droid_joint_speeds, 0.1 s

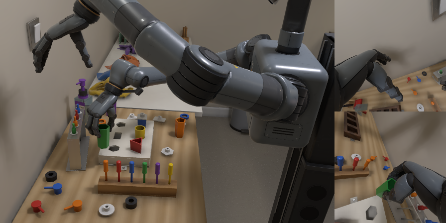R joints 52 33 -50 98 56 -65 9, 607 25 158, 1 0 -100, 59 80 1, 33, tips 17 18 124, 25 68 124, 6 68 124, -13 42 57. L joints 100 67 -66 78 -104 90 -129, 639 200 462, 0 0 -100, -94 -34 0, 96, tips 17 13 122, 29 -106 123, 6 -107 125, -18 -107 121. Torso joints 653. Base. Camera 278 961 764, 10 -88 -47, -99 -14 6

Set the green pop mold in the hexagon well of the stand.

[-0.27, 0.38, 0.16, 0.13, 0.68, 0.08, -1.07, 0.81, 0.000, 0.000, 0.000, 0.000, 0.000, 0.000, 0.000, 0.000, 0.000, 0.000, 0.000, 0.000, 0.00, 0.01, 0.00, 0.00, 0.00, 0.00, 0.00, 0.00, 0.000, 0.000, 0.000, 0.000, 0.000, 0.000, 0.000, 0.000, 0.000, 0.000, 0.000, 0.000, 0.000, 0.000, 0.000, 0.00]
